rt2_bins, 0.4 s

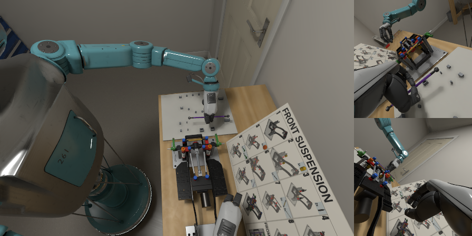R 631 -144 145, 35 45 -82, 29 79 55, 12, tips 15 33 124, 21 60 125, 4 60 125. L 583 211 66, -4 0 -100, -12 99 0, 0, tips 18 -37 106, 20 -53 108, 6 -44 66. Base. Camera 507 -228 732, -7 55 -83, 100 4 -6

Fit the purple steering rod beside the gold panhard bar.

0 128 128 128 128 128 128 223 128 128 128 128 128 128 128 128 128 101 81 171 127 139 128 255 128 128 128 128 128 128 128 128 128 128 128 128
